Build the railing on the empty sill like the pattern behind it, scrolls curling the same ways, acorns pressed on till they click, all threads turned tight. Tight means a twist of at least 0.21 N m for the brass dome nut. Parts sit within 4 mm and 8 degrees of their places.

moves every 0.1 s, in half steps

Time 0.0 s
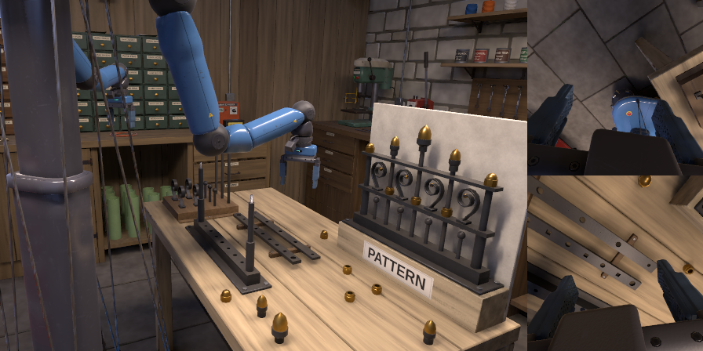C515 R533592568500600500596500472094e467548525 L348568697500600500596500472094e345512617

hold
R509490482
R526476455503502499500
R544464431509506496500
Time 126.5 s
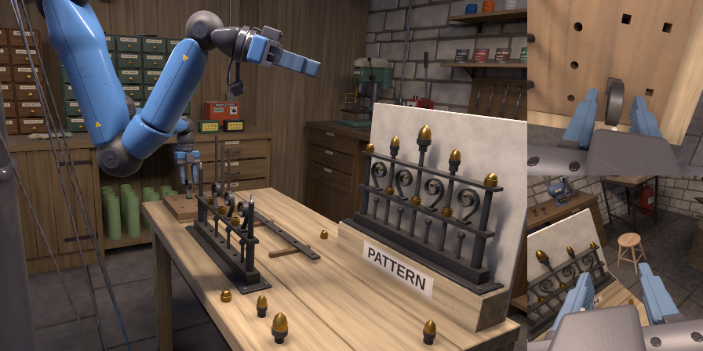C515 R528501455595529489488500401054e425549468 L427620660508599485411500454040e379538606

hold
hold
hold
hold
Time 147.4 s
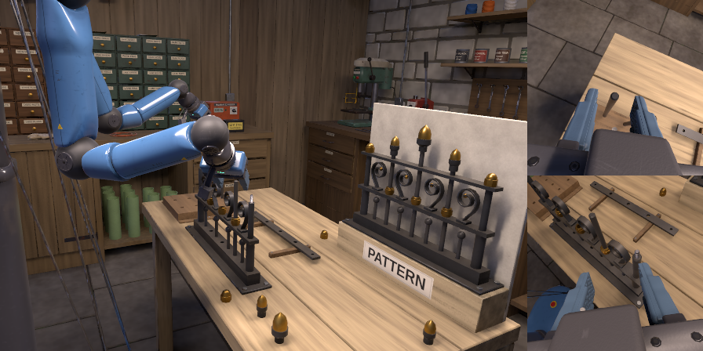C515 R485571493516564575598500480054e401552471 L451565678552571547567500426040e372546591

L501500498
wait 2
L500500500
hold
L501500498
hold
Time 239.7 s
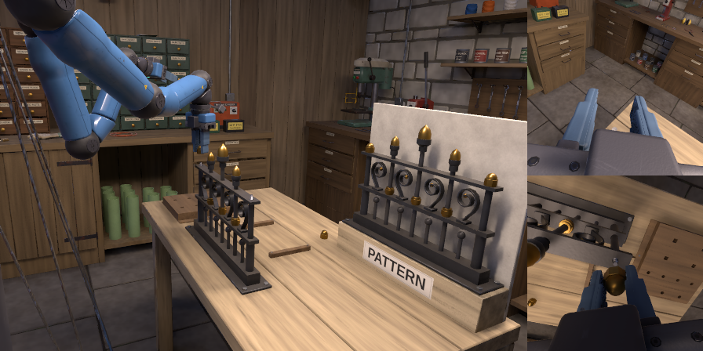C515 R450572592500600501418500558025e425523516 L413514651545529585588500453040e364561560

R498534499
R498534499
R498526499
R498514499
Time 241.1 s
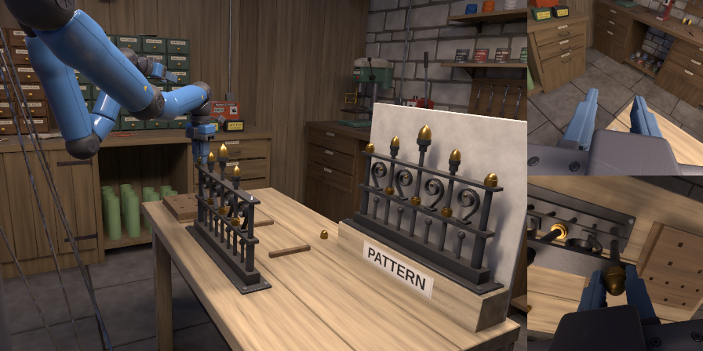C515 R450581592500600501418500558025e425524515 L413514651545529585588500453040e364561560

R498508499
hold
R500500500
hold
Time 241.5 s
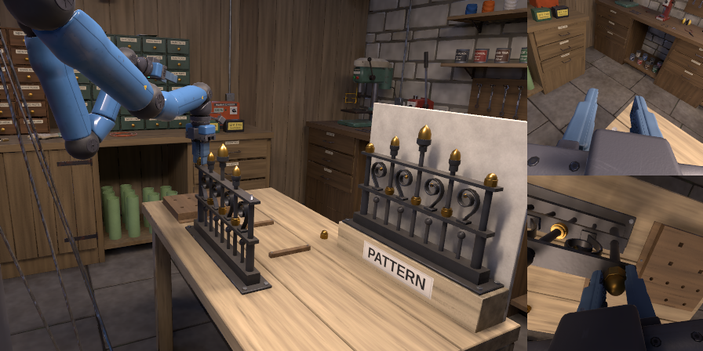C515 R450581592500600501418500558025e425523515 L413514651545529585588500453040e364561560

hold
hold
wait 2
R498502499
R498502499500506500500
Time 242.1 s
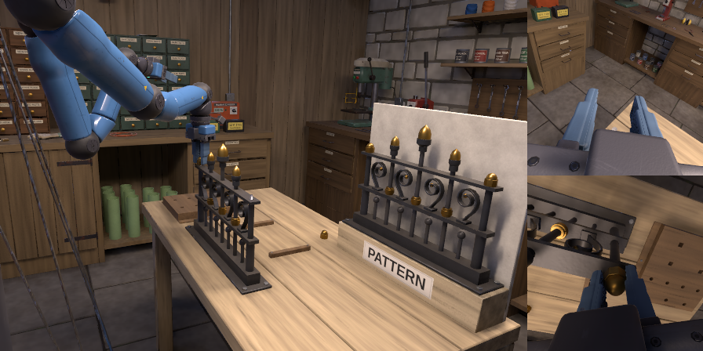C515 R450581592500600501418500558025e425524515 L413514651545529585588500453040e364561560

R498502499500546500500
R498502499499586502500
R498504499499604502500
R498504499500610500500
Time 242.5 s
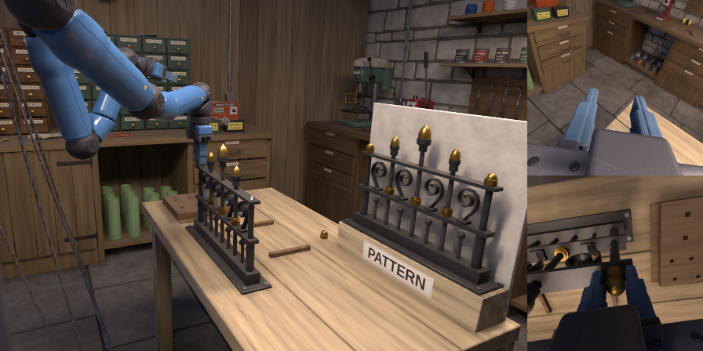C515 R450582592500600501459500591025e425523515 L413514651545529585588500453040e364561560

R498504499499610502500
R498504499499608502500
R498504499500608500500
R498504499500610500500
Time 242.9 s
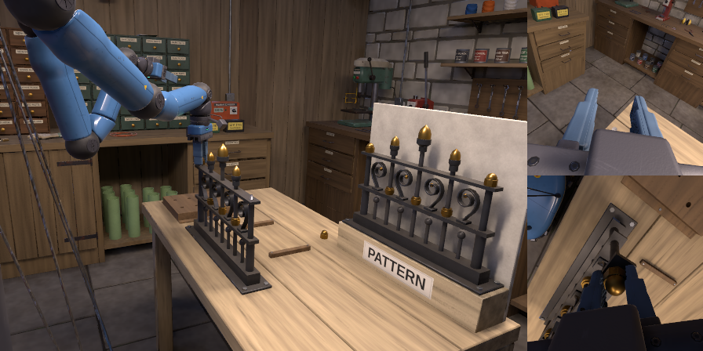C515 R450582592501600500539500592025e425523516 L413514651545529585588500453040e364561560

R498504499501610503500
R498504499502608501500
R498504499500608500500
R498504499500610500500
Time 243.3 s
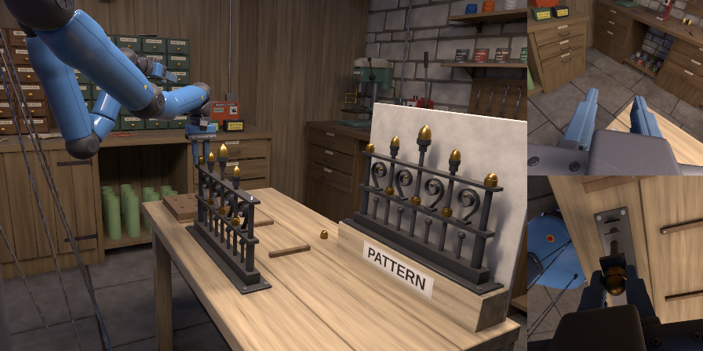C515 R450582592500600500594500534025e425523516 L413514651545529585588500453040e364561560

R498504499502610501500
R498504499502608501500
R498504499500610500500
R498504499500610500500
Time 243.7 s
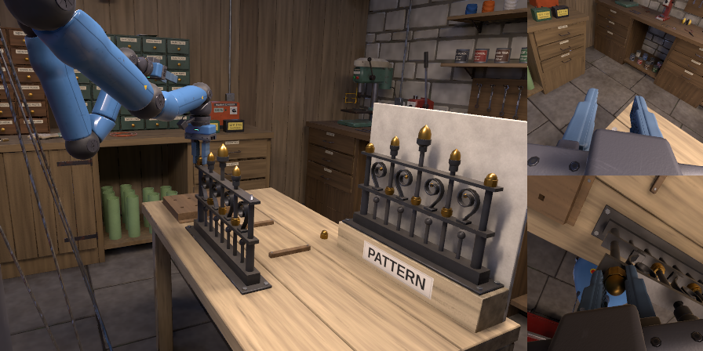C515 R450582592500600500588500453025e425523516 L413514651545529585588500453040e364561560

R498504499500608500500
R498504499500608500500
R498504499502610501500
R498504499502610501500
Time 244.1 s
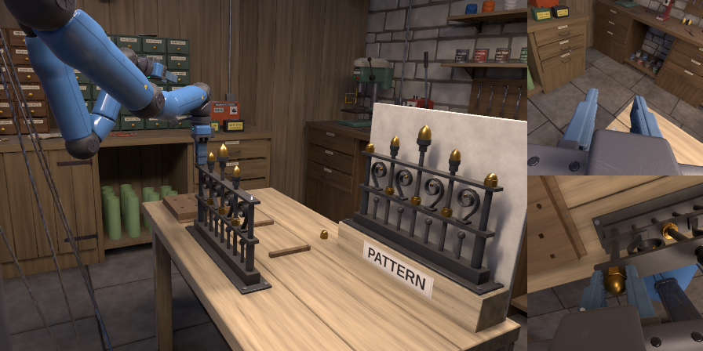C515 R450582592500600500526500403025e425523516 L413514651545529585588500453040e364561560

R498504499500610500500
R498504499500608500500
R498504499502608501500
R498504499502610501500
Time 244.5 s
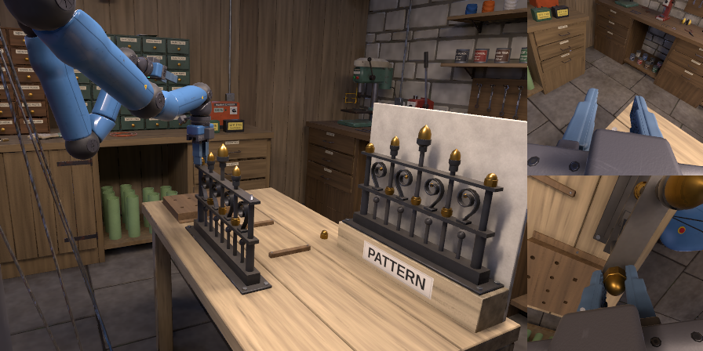C515 R450582592500600500456500410025e425523516 L413514651545529585588500453040e364561560

R498504499500610500500
R498504499500608500500
R498504499502608501500
R498504499500602500500
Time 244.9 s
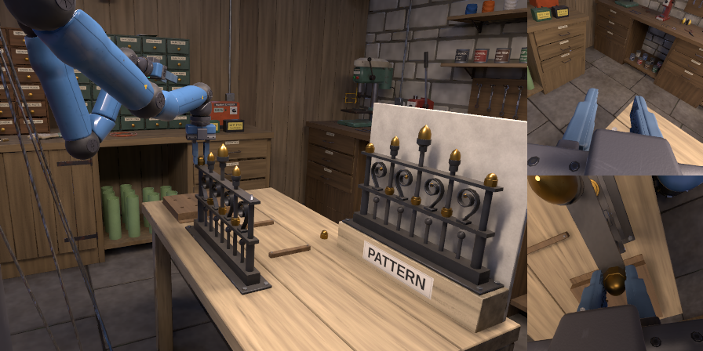C515 R450582592500600500404500472025e425523516 L413514651545529585588500453040e364561560

R498504499500564500500
hold
R498504499500504500500
hold
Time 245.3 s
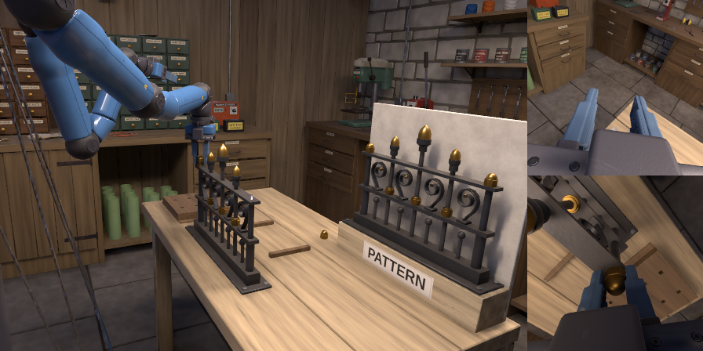C515 R450582592500600500401500510025e425523516 L413514651545529585588500453040e364561560

hold
R500500500
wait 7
R500500500500500500512
R500502500
R498504499500498500500
R498504499500494500500
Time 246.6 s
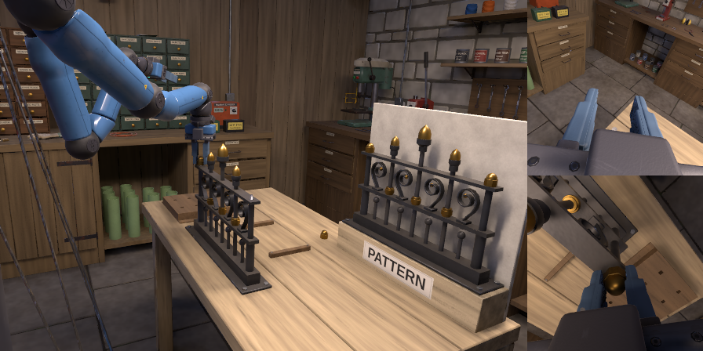C515 R450582592500600500400500509030e425523516 L413514651545529585588500453040e364561560

R498504499500486500500
R500500500501452498500
R500498500500416500500
R500498500500400500500
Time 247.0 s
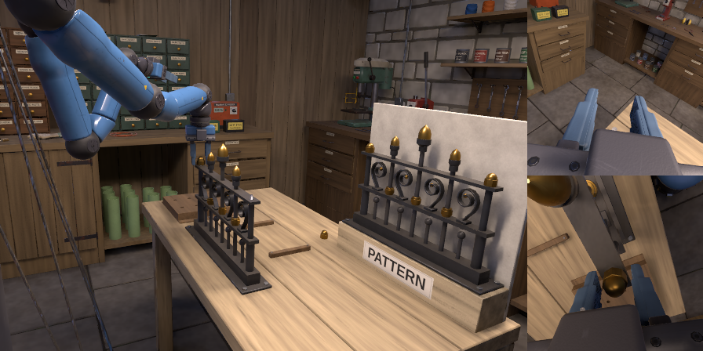C515 R450582592500600500406500465037e425523516 L413514651545529585588500453040e364561560

R501498498500398500500
R501500498500398500500
R500500500500398500500
R500498500500396500500
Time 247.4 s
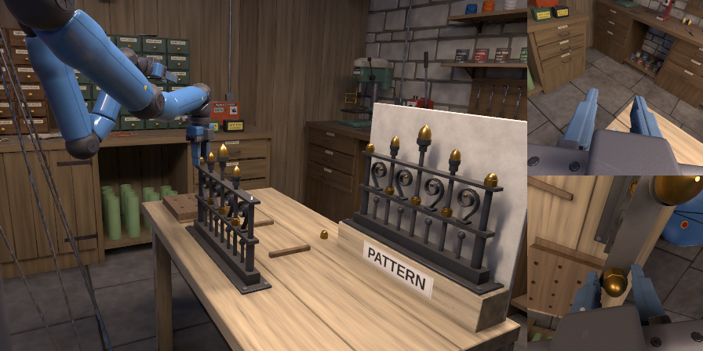C515 R450582592500600500458500409037e425523516 L413514651545529585588500453040e364561560

R500498500500396500500
R500500500500398500500
R498500499500398500500
R498498499500398500500
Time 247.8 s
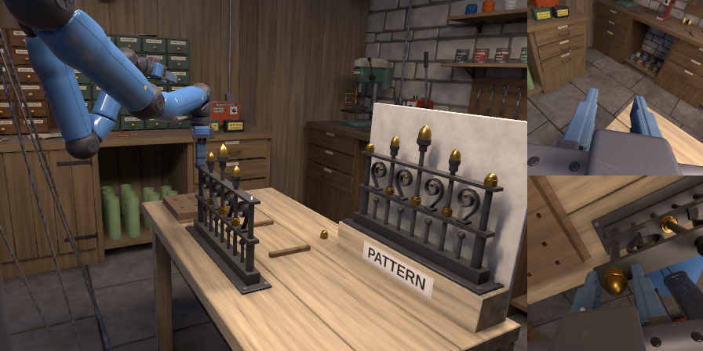C515 R450582592500600500534500406037e425524515 L413514651545529585588500453040e364561560

R500498500500398500500
R500500500500398500500
R500500500500396500500
R500498500500396500500
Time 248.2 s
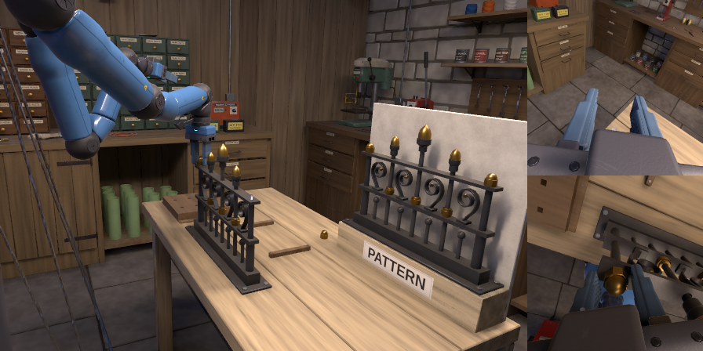C515 R450582592500600500590501457037e425523516 L413514651545529585588500453040e364561560

R500498500500398500500
R501498498501398498500
R501498498501398498500
R498500499498398499500
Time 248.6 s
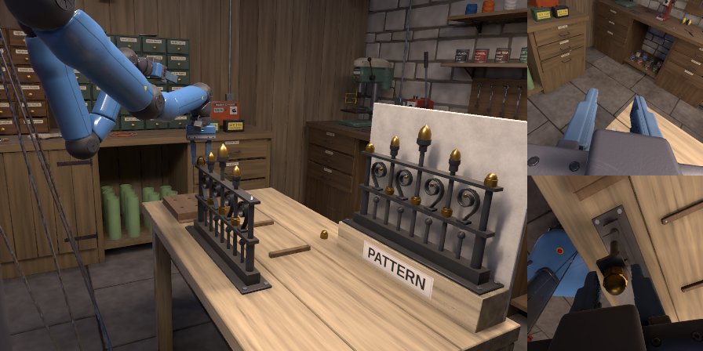C515 R450582592500600500595500533037e425524515 L413514651545529585588500453040e364561560

R498500499498398499500
R500498500500396500500
R500498500500396500500
R500500500500398500500
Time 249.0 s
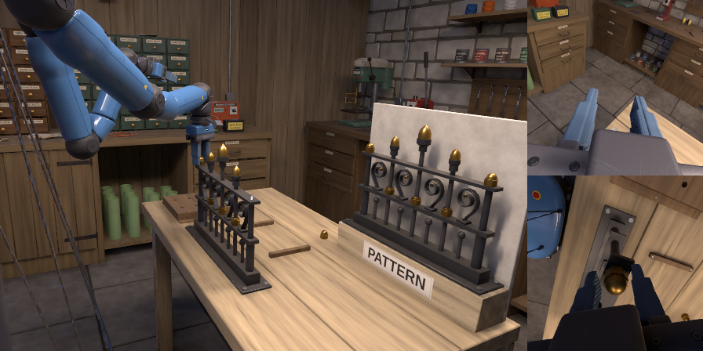C515 R450582592500600500544500590037e425523516 L413514651545529585588500453040e364561560

R500500500500398500500
R500498500500398500500
R500498500500398500500
R498498499500396500500
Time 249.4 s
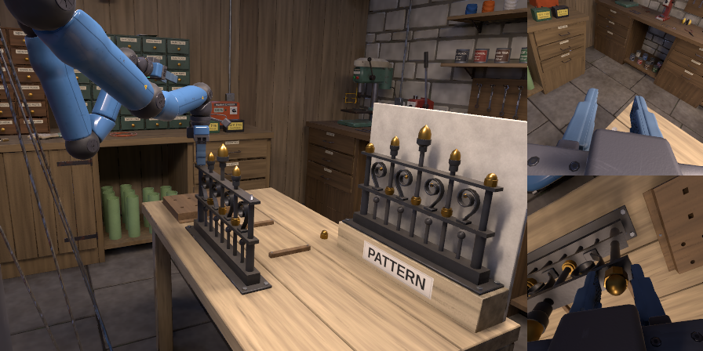C515 R450582592500600500468500595037e425523516 L413514651545529585588500453040e364561560

R498498499500404500500
R500500500500440500500
hold
hold
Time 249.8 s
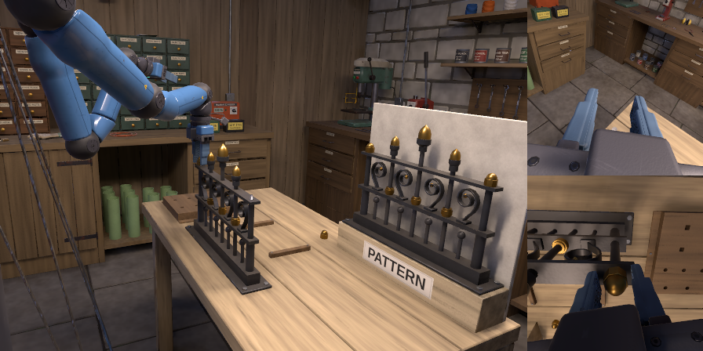C515 R450582592500600500437500577037e425523516 L413514651545529585588500453040e364561560

hold
R500498500500500500483
hold
hold
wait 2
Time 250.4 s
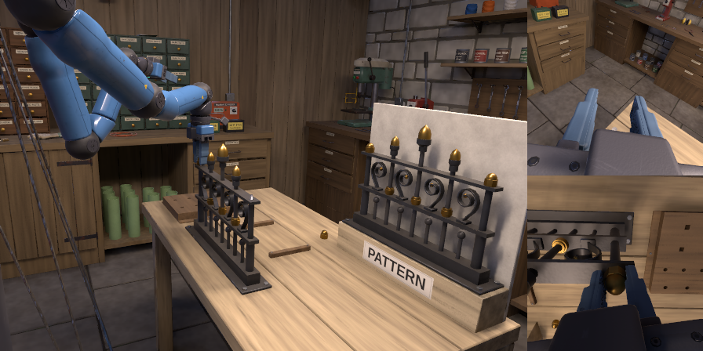C515 R450582592500600500437500577025e425523516 L413514651545529585588500453040e364561560

hold
R498500499500524500500
R498500499500566500494
R498500499500594500500
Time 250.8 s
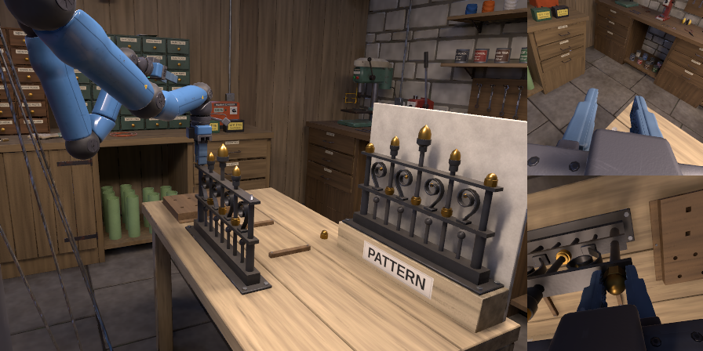C515 R450582592500600500465500594025e425523516 L413514651545529585588500453040e364561560

R498500499500602500500
R498500499500602500500
R498500499500602500500
R498500499500604500500
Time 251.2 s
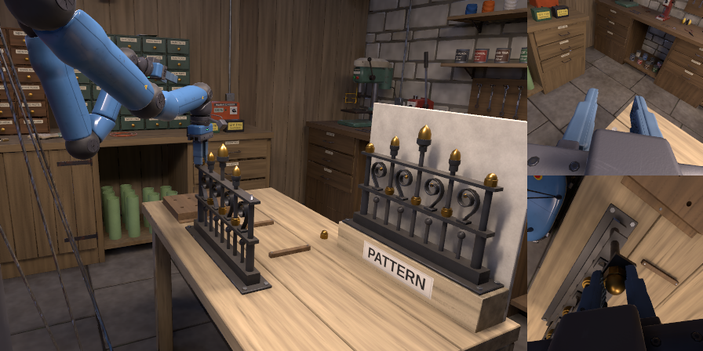C515 R450582592500600500541500591025e425523516 L413514651545529585588500453040e364561560

R498500499500604500500
R498500499500604500500
R498500499500604500500
R498500499500604500500
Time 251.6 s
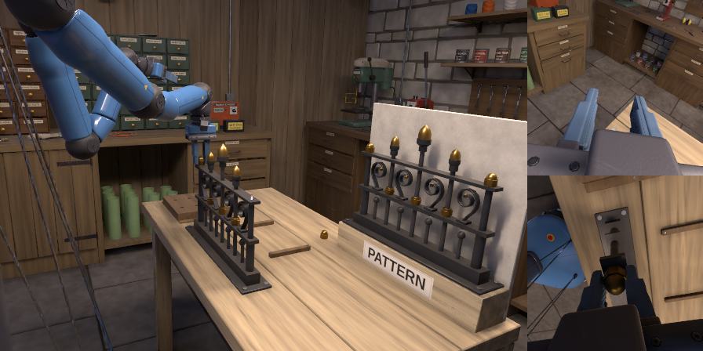C515 R450582592500600500593500535025e425523516 L413514651545529585588500453040e364561560

R498500499500602500500
R498500499500602500500
R498500499500604500500
R498500499500604500500
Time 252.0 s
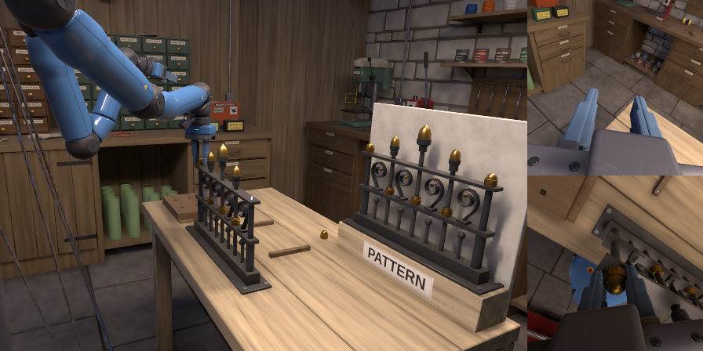C515 R450582592500600500595500468025e425523516 L413514651545529585588500453040e364561560

R498500499500604500500
R498500499500604500500
R498500499500604500500
R498500499500604500500
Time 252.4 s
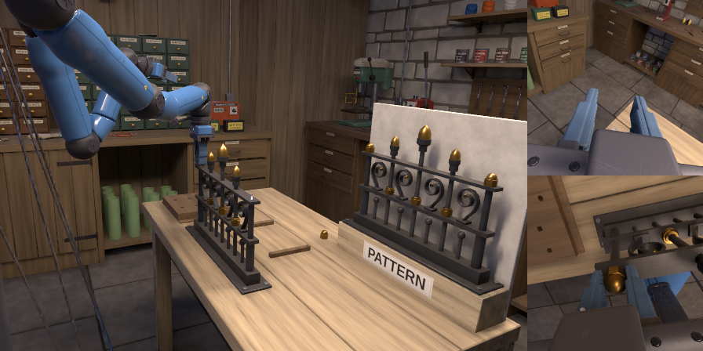C515 R450582592500600500545500411025e425523516 L413514651545529585588500453040e364561560

R498500499500604500500
R498500499500602500500
R498500499500602500500
R498500499500604500500
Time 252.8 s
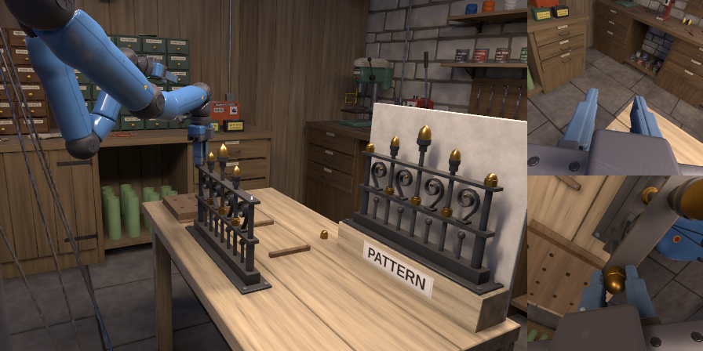C515 R450582592500600500460500409025e425523516 L413514651545529585588500453040e364561560

R498500499500604500500
R498500499500604500500
R498500499500604500500
R498500499502602501500
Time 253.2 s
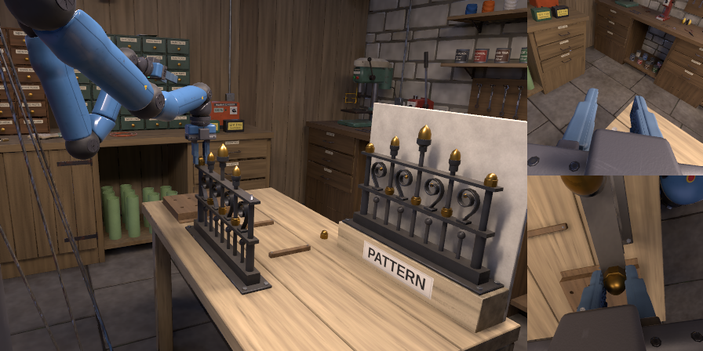C515 R450582592500600500411500455025e425523516 L413514651545529585588500453040e364561560

R498500499502604501500
R498500499500580500500
R498500499500538500500
hold
